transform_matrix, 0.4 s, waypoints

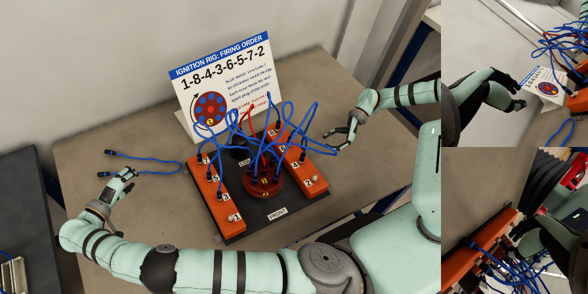R 449 -145 103, 35 87 -35, -94 30 -19, 22, tips 13 22 104, 20 57 105, 5 57 106. L 524 512 240, 49 -57 -66, -40 52 -75, 22, tips 13 -22 105, 20 -57 105, 5 -57 105. Base. Camera 4 460 1052, 52 -22 -83, -43 -90 -3
right matrix: 0.063 -0.935 0.348 0.449 -0.399 0.296 0.868 -0.145 -0.915 -0.193 -0.355 0.103; gripper: 0.022; thumb: 0.013 0.022 0.104; index: 0.020 0.057 0.105; middle: 0.005 0.057 0.106
left matrix: -0.771 -0.402 0.494 0.524 -0.636 0.523 -0.568 0.512 -0.030 -0.752 -0.659 0.240; gripper: 0.022; thumb: 0.013 -0.022 0.105; index: 0.020 -0.057 0.105; middle: 0.005 -0.057 0.105
base: 0.000 0.000 0.000

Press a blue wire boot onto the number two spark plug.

right matrix: 0.034 -0.929 0.368 0.468 -0.322 0.338 0.884 -0.136 -0.946 -0.148 -0.287 0.091; gripper: 0.023; middle: 0.005 0.057 0.105
left matrix: -0.772 -0.401 0.494 0.524 -0.635 0.523 -0.568 0.513 -0.030 -0.752 -0.659 0.240; index: 0.020 -0.057 0.106
